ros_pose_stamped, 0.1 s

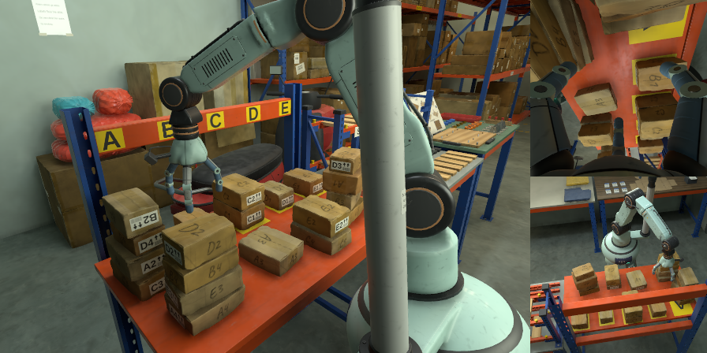R 420 218 216, 1 0 -100, 79 -61 1, 127, tips 0 -71 147, 62 35 147, -62 36 147. Base. Camera -238 573 545, 68 -63 -37, -68 -73 -2
pose: {position: {x: 0.4197, y: 0.2182, z: 0.2157}, orientation: {x: 0.898, y: 0.440, z: 0.003, w: 0.003}}
gripper: {position: 0.1267}
thumb: {thumb_x: 0.0000, thumb_y: -0.0714, thumb_z: 0.1467}
index: {index_x: 0.0615, index_y: 0.0352, index_z: 0.1468}
middle: {middle_x: -0.0621, middle_y: 0.0360, middle_z: 0.1467}
base: {forward: 0.0000, left: 0.0000, turn_left: 0.000}

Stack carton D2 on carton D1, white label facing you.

pose: {position: {x: 0.3727, y: 0.2499, z: 0.2407}, orientation: {x: 0.953, y: 0.303, z: -0.001, w: 0.001}}
gripper: {position: 0.1268}
thumb: {thumb_x: 0.0000, thumb_y: -0.0717, thumb_z: 0.1467}
index: {index_x: 0.0619, index_y: 0.0353, index_z: 0.1468}
middle: {middle_x: -0.0625, middle_y: 0.0359, middle_z: 0.1467}
base: {forward: 0.0000, left: -0.0001, turn_left: 0.000}
